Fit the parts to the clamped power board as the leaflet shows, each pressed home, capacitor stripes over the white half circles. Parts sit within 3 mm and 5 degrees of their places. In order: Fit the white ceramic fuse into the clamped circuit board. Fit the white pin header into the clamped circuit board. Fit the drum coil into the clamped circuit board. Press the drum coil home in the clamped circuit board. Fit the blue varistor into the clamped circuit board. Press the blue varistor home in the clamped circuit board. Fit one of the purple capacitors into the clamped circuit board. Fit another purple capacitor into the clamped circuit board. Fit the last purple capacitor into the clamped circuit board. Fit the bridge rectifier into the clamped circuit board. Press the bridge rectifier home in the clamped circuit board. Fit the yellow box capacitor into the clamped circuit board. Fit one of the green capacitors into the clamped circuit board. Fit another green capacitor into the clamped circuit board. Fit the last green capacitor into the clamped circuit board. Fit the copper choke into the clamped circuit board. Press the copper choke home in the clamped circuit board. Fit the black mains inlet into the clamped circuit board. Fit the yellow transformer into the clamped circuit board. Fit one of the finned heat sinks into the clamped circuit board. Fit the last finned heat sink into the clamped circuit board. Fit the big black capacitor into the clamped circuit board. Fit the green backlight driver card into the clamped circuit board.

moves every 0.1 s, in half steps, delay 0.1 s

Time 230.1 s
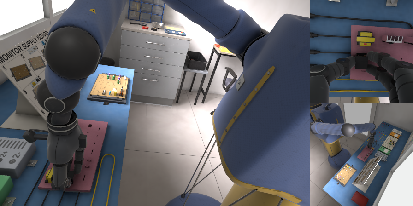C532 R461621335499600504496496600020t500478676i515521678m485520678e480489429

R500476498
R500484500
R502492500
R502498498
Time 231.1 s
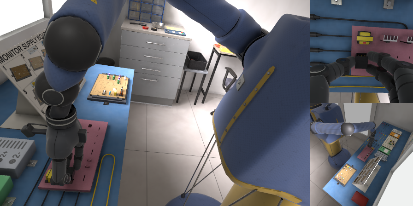C532 R461616336499600504496496600020t500478676i515521678m485520678e481486430

R494464573e511472567
R492478595
R491488606
R492494608502500500500
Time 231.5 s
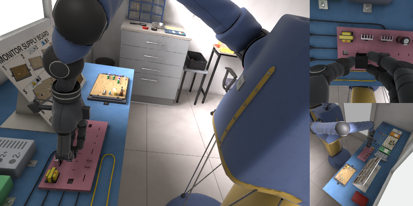C532 R459609350499600504496496600020t500478676i515521678m485520678e484480444

R492496608
R493496603e518492589
R491498606e522492588
R491498608
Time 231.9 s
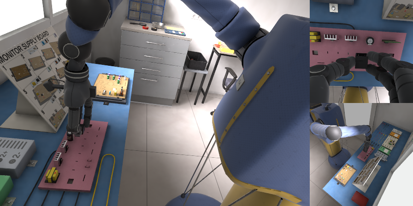C532 R457608373499600504496496600020t500478676i515521678m485520678e487478465

R491498606
R491498606
R493498605e531498583
R491496606e535498579
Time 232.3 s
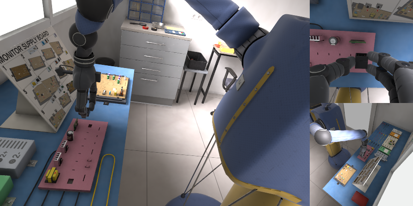C532 R455608396499600504496496600020t500478676i515521678m485520678e493477485

R491496606502498502500e537502581
R493498605e539506578
R491496606e540504576
R491498606e542508574
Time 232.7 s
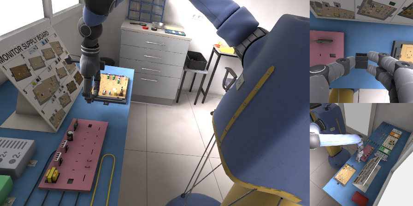C532 R453608420498600504495496600020t500478676i515521678m485520678e502476503

R491500606e542510572
R493506601e539514566
R492510597e537516560
R494524577e522534552
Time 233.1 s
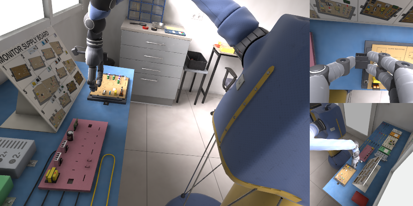C532 R451609443498600504495496600020t500478676i515521678m485520678e511478519

R496534553e505560550
R499540526e493558533
R501534508
R504518498
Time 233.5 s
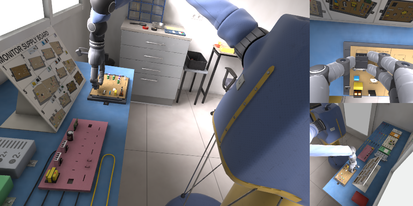C532 R449616456498600504495496600020t500478676i515521678m485520678e514487529

hold
hold
hold
R500498498500502502500
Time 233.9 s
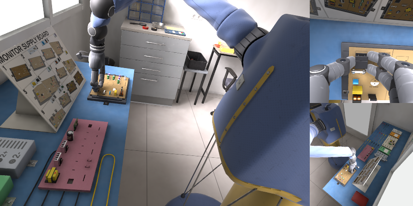C532 R450619456498600505495495600020t500478676i515521678m485520678e513489529

R500500498498504504500
R502502498
R504502500
R502502498
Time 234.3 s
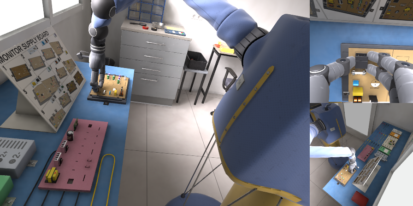C532 R449619456496600504497496600020t500478676i515521678m485520678e514490530

hold
R502500498
R502500498
hold
